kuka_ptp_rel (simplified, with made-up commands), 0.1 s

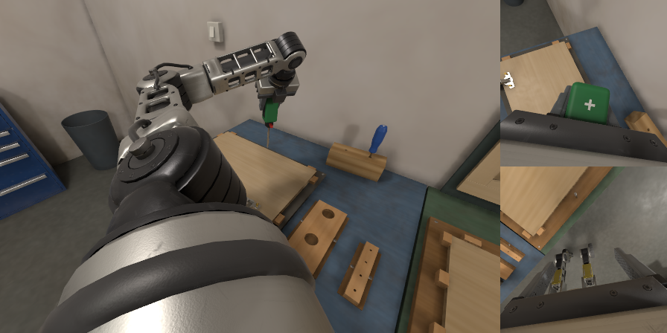R joints 100 47 -85 118 -78 98 -108, 370 -161 1049, 0 0 -100, 0 -100 0, 110. L joints 113 99 -101 97 53 -96 78, 321 665 1050, 5 57 -82, 100 -9 0, 42. Torso joints 420. Base. Head 72 39. Camera 67 82 1305, 24 74 -63, 95 -31 0

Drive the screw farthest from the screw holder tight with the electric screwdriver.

L: PTP_REL {A1 0.61, A2 3.25, A3 0.98, A4 1.35, A5 -1.33, A6 -1.55, A7 -0.24}
L: GRIP(31.9)
